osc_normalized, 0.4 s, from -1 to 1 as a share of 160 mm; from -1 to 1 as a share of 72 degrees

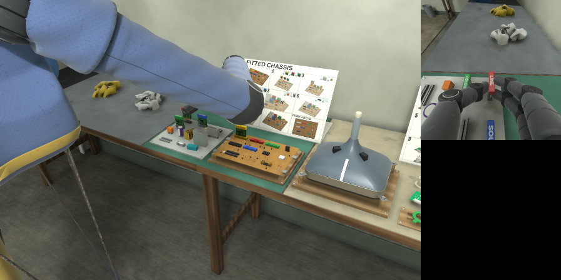R 809 197 841, -9 73 -68, 99 13 1, 3, tips 0 -13 176, 15 14 178, -15 11 177. Base. Camera -98 -829 1520, 60 60 -53, 67 -74 -6

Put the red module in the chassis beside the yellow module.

[0.010, -0.248, 0.378, 0.006, 0.003, -0.003, 1.00, 0.000, 0.000, 0.000, 0.000, 0.000, 0.000, 0.000, 0.000, 0.000, 0.000, 0.000, 0.000]
